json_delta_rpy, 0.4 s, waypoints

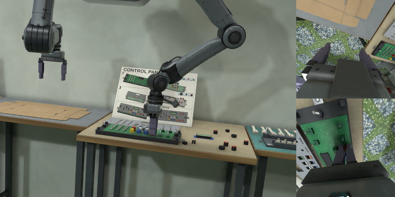R 110 -193 38, 0 0 -100, -99 12 0, 11. L 253 300 215, 0 0 -100, 0 -100 0, 94. Base. Camera -1247 -235 401, 99 5 -16, 7 -99 8

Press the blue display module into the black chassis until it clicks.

{"right": {"position": {"x": 0.6, "y": -0.7, "z": -1.0}, "rotation": {"roll": -0.2, "pitch": 0.0, "yaw": 0.0}, "grip": 0.28}, "left": {"position": {"x": 0.1, "y": 0.0, "z": 0.1}}}
